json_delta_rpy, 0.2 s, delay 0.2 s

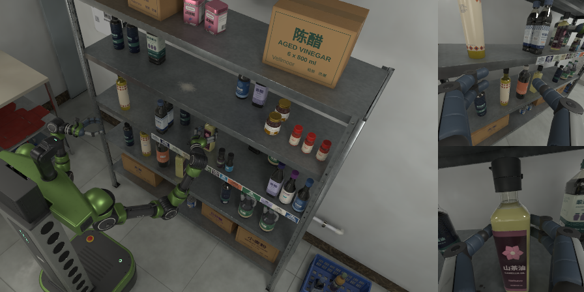R 759 -364 1106, 100 3 0, 3 -100 0, 51, tips 0 -33 144, 12 35 146, -12 35 146. L 507 232 976, 84 -53 -9, -53 -84 0, 73, tips 0 45 146, 12 -45 147, -12 -45 147. Base. Camera -388 -1023 2442, 60 31 -74, 53 -84 8

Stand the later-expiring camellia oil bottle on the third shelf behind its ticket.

{"right": {"position": {"x": -0.4, "y": 0.1, "z": 0.0}, "grip": 0.34, "thumb": {"thumb_x": 0.0, "thumb_y": -29.1, "thumb_z": 9.0}, "index": {"index_x": 0.0, "index_y": 28.0, "index_z": 7.0}, "middle": {"middle_x": 0.0, "middle_y": 28.0, "middle_z": 8.0}}}
